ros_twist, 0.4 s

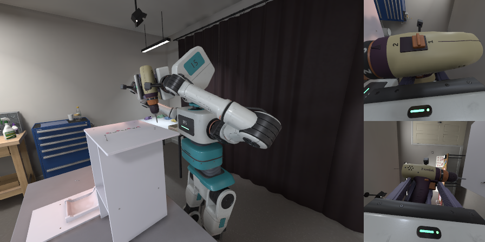R 352 78 715, -13 99 2, -11 1 -99, 90. L 321 26 731, 1 -100 8, 19 8 98, 47. Base. Camera 537 785 703, -41 -88 -22, -90 43 -3

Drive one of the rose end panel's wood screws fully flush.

right_twist: {linear: {x: 0.010, y: -0.003, z: 0.003}, angular: {x: 0.00, y: 0.00, z: 0.00}}
right_gripper: {position: 0.090}
left_twist: {linear: {x: 0.011, y: -0.005, z: 0.002}, angular: {x: 0.00, y: 0.00, z: 0.00}}
left_gripper: {position: 0.037}
cmd_vel: {linear: {x: 0.000, y: 0.000}, angular: {z: 0.000}}
